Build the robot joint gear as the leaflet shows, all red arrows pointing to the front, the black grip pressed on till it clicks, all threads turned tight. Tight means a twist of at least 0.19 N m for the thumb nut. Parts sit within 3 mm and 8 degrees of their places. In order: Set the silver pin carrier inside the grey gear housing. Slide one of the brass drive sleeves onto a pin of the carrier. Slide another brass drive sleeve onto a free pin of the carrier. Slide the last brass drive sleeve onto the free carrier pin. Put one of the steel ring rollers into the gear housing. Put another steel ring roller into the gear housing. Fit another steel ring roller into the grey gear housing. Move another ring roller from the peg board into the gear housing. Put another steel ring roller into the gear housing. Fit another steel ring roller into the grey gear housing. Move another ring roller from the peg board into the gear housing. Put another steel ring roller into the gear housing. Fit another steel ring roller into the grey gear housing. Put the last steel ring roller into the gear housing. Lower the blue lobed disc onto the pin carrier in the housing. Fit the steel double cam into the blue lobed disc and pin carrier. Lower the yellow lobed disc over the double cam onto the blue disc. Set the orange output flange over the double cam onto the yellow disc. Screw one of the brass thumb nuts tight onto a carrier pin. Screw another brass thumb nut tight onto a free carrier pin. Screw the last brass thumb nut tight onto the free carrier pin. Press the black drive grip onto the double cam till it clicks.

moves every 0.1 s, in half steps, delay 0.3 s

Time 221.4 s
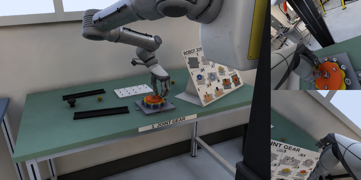C522 R624538565500600500465500594104t509490633i525612635m507613635r489613631e711487503 L523608507500600500431500572019t516467634i526432635m507432635r489457571e460517468

L499500497500552500500t502475490i498512495m499513495e541498537
L501498498500570500500t503472489i497514495m500514495r500500497
L501498498501576503500t503469486i497515494m500516493r500500497
L501498498501552503500t504466484i497518493m500517492r500500497
Lt504462481i497521491m500518491r500499497
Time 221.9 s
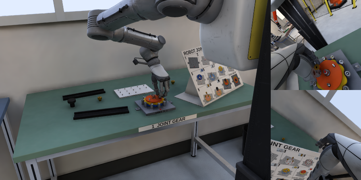C522 R624538565500600500465500594104t509490633i525612635m507613635r489613631e711487503 L523609507501600500452500588014t516464634i526434635m506433635r489457569e465517473

Lt504463481i496522491r500499497
Lt504464481r500499497
L498498496t503472488i496516494m500513494
Lt501490497i499506498m500505498r500500501
L498496496t500501500i501500500m500499500
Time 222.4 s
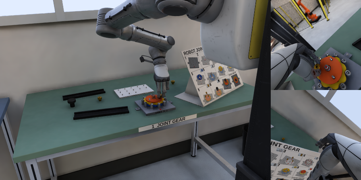C522 R624538565500600500465500594104t509490633i525612635m507613635r489613631e711487503 L524609507500600500485500599013t516463633i527433635m506434635r489456564e471517478

L498494496i501500500
L498494496i500499500
L498492496t500500499m500499500
L497486498t500501500i500497500m500498500
L490470501500492500500t499507500i500494500m500494500r500501502
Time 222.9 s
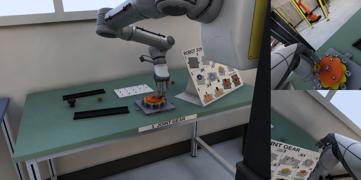C522 R624538565500600500465500594104t509490633i525612635m507613635r489613631e711487503 L524608507500600500486500599017t516466634i528432635m505432635r489456564e471517478

L479458504501480498500t499509500i499493500m501491499r500501505e477472491
L451468513501456498500t499507500m501494500r500501505e458476473
L423486520500432500500i499498500m501498500r500500504e444490453
L407500525498420499500t500501501e441500443
L404506525501418498500r500500502e445502443
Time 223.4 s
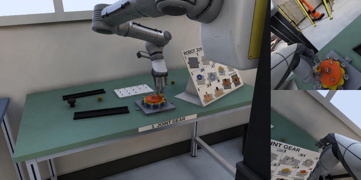C522 R624538565500600500465500594104t509490633i525612635m507613635r489613631e711487503 L521602508500600500476500597032t515473633i527425635m506424635r489457568e468513477

L407506525500418500500e452502444
L410504524500418500500e456502444
L410504524500418500500e461502447
L408506527503418499500e464500447
L407508525503418499500e468500451
